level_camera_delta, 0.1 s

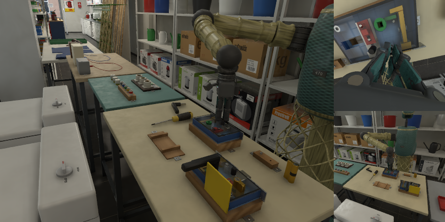R 227 373 821, 1 100 -1, 12 0 99, 7. Camera 452, 1 40 92, 100 -2 0

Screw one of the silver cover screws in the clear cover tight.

R500499495500536500493
